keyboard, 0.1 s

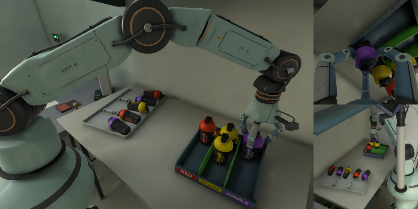R 304 405 430, 0 100 -1, -98 0 21, 64, tips 0 -40 146, 35 20 146, -35 20 146. Base. Camera 516, -3 51 86, 100 5 0

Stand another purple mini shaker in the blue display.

> r11
